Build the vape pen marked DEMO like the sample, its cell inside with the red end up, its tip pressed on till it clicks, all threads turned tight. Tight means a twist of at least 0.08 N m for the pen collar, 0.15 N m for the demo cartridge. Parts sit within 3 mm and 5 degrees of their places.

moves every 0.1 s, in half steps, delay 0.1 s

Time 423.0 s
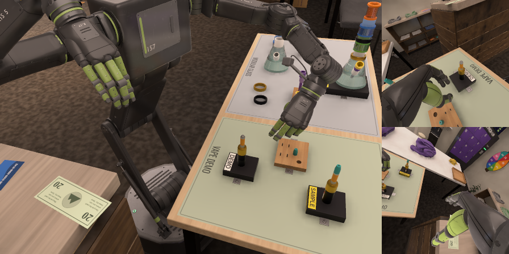C539 R455578381500600501572501430096t515488623i521606624m504606625r487607622l472604602e373572392 L557650425471594519549497587024t515473625i524434625m506434625r490459565l479461558e572593508

L566548523478488466500
L555552518482490472500
L538552513489494480500
L522546510494498489500
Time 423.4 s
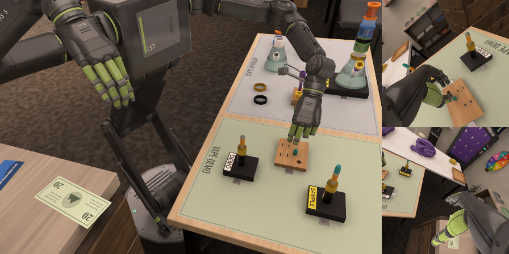C539 R455578381500600501572501430096t515488623i521606624m504606625r487607622l472604602e373572392 L572660428495600502540500592024t515473625i524434626m506434625r490460566l478461559e574595520

L509526504
hold
hold
hold
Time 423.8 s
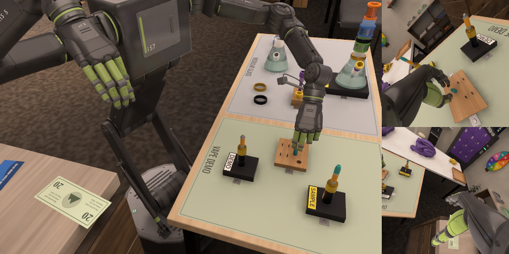C539 R455578381500600501572501430096t515488623i521606624m504606625r487607622l472604602e373572392 L576667429500600499539501592024t515473625i524434626m506434625r490460566l478461559e574598521

L498498504
L498502504
L499522502500498500500e497506492
L499540502e494516489
L499540502
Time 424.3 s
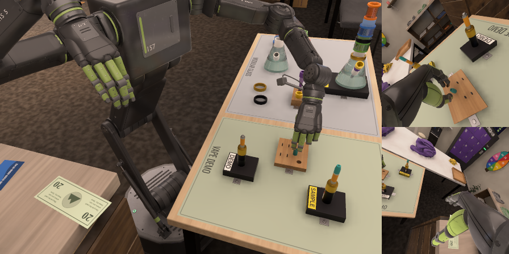C539 R455578381500600501572501430096t515488623i521606624m504606625r487607622l472604602e373572392 L575669429500600500539501592024t515473625i524434626m506434625r490460566l478461559e573599521

L501530503
L499514502
hold
hold
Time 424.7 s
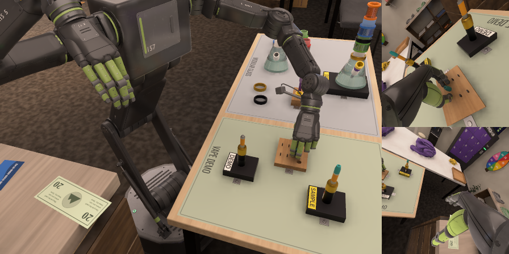C539 R455578381500600501572501430096t515488623i521606624m504606625r487607622l472604602e373572392 L575676429500600500538500592024t515473625i524434626m506434625r490460566l478461559e572602519

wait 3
Lt500494500i500505500m500505500
hold
Lt500494500i500506500m500505500
L501498503500502500500t500494500i500506500m500505500
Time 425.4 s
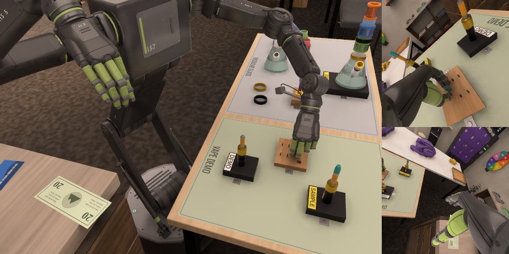C539 R455578381500600501572501430096t515488623i521606624m504606625r487607622l472604602e373572392 L575676429500600500538500592016t515469625i524438626m506438625r490460566l478461559e572602519

L501498503500500500500t500495500i500506500m500505500
Lt500499500i500502500m500505500
Lm500505500
L499496502500502500500t501496499i499503499m500501500
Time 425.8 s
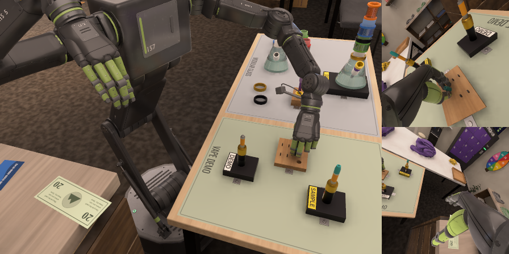C539 R455578381500600501572501430096t515488623i521606624m504606625r487607622l472604602e373572392 L575676429500600500538500592008t514466625i524442626m506443626r490460566l478461559e572602519

L499478502t501490498i499505499m500501499
L497456501500500500500t501489497i499506498m500501498r500500497l501500497
L491432500t500491497m500503498
L482418501r500500497e513450515
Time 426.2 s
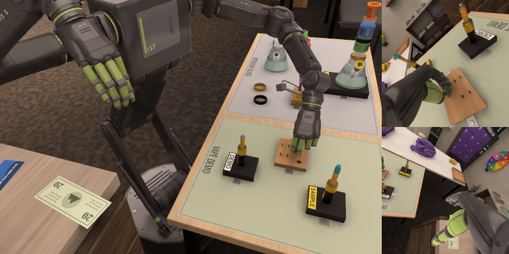C539 R455578381500600501572501430096t515488623i521606624m504606625r487607622l472604602e373572392 L575671429500600500539500592006t515464625i524442626m506444626r490460565l478461559e573600520

L470408498r500500497l500500498
L455408493l500500498
L439416490t501491498r500499497l500499498
L427426487l500499498
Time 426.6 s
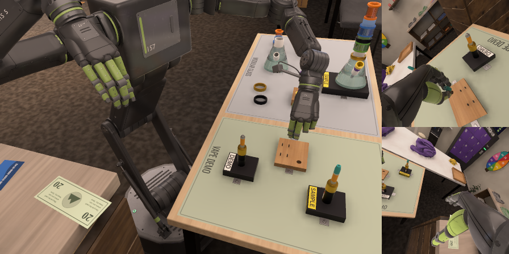C539 R455578381500600501572501430096t515488623i521606624m504606625r487607622l472604602e373572392 L569653428500600500539500592006t514464625i524442626m506444625r490460561l479461555e576589523

L417440485r500499498e500456480
L409452484t502490497i499506498r500499498l500499498e497462472
L404466484m500504498e494472464
L404480484r500499499
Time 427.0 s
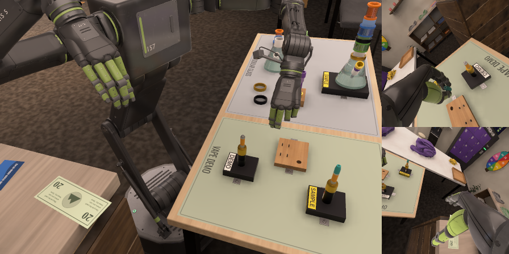C539 R455578381500600501572501430096t515488623i521606624m504606625r487607622l472604602e373572392 L552640424501600500539500592006t514464625i524442626m506444625r490459558l478459553e576580519

L414494486t501490497r500499499
L431508489l500500499
L450518493i498507498r499499499
L470522498
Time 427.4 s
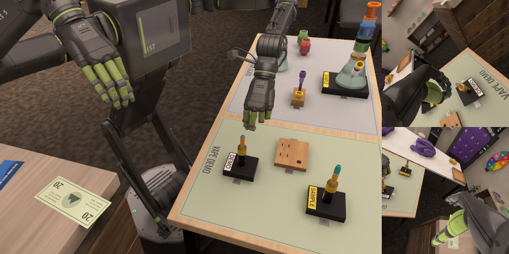C539 R454578381500600501572501430096t515488623i521606624m504606625r487607622l472604602e373572392 L533639420501600500539499592005t515464625i525442626m507444625r490458557l478459552e574578511

L487514501
L497504503
hold
hold
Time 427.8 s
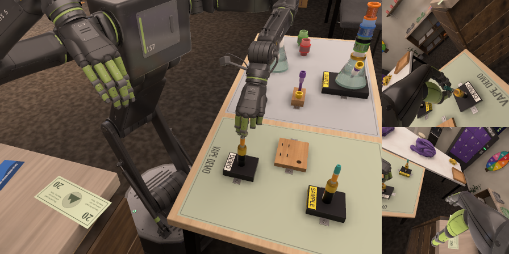C539 R455578381500600501572501430096t515488623i521606624m504606625r487607622l472604602e373572392 L529642419500600500539500592006t515464625i524442626m507444625r489457557l478459551e573580508

hold
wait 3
L503500503501500507500
L503502503503500512500
L503502503502500510500
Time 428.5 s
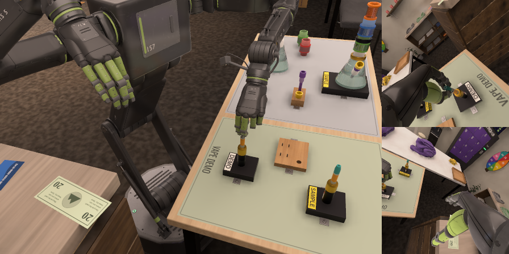C539 R454578381500600501572501430096t515488623i521606624m504606625r487607622l472604602e373572392 L529642419498600501539500592006t515464625i524442626m507444625r489457557l478459551e573580509

L501502503
hold
hold
hold
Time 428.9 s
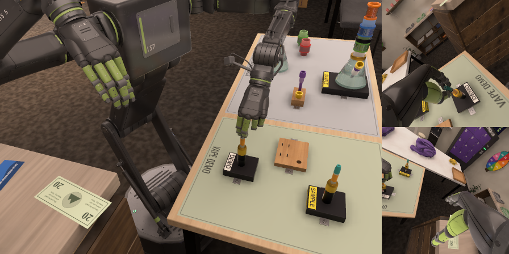C539 R455578381500600501572501430096t515488623i521606624m504606625r487607622l472604602e373572392 L529643419494600502539501592006t515464625i524442626m507444625r489457557l478459551e573582509

Lt501495498i499504499m500502499
L501498503500498500500t499500500i500501500m500501500
L501498503500500500500t500502500i500498500m500498500
Lt500504500i500496500m500495500
Lt500509499i500489499m500489499r500500502l500500501
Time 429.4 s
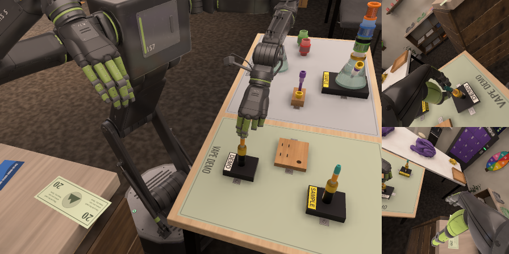C539 R455578381500600501572501430096t515488623i521606624m504606625r487607622l472604602e373572392 L530643419494600502538501592008t514466625i524442626m507443625r489457557l478459551e573582509

L499498502500498500500t500509499i499490499m500488500r500501504l501501504
L499498502500500500500t501506499i499494499m500493500l500501503
L501496503t501502500r501503504l501502505
L501490503i500501500m500501500r500502504
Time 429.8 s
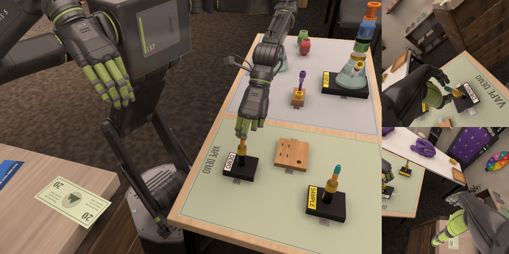C539 R455578381500600501572501430096t515488623i521606624m504606625r487607622l472604602e373572392 L529643419494600502538500592028t515474624i524431625m507431625r490458560l478460554e573582509

L500482504r500502503l501501504e501484498
L498470504r500500502
L498462504r500500502
L499458502
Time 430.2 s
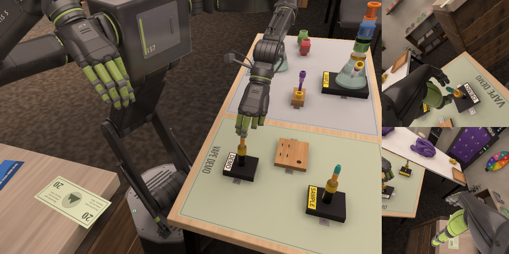C539 R455579381500600501572501430096t515488623i521606624m504606625r487607622l472604602e374572391 L529640419494600502539500592027t515475624i524432625m507432625r490461564l479461559e573579509

L501462503r500499501
L501476503r500499501
hold
hold
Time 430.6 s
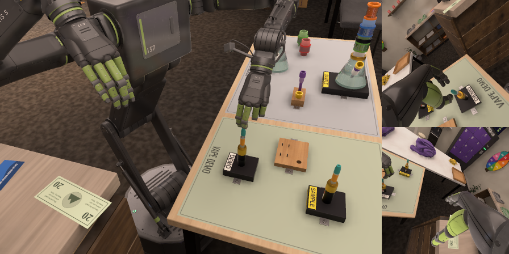C539 R455578381500600501572501430096t515488623i521606624m504606625r487607622l472604602e374572391 L529632419494600502539500592027t515475624i524432625m507432625r490460566l479461559e573576510

hold
Lt504498500i501496501m500499501
Lt528485497i502477500m500486504r500501505l500500502
Lt547466485i503450491m500460503r498491534l500501513
Lt545449469i502441479m499433488r494449553l493478540
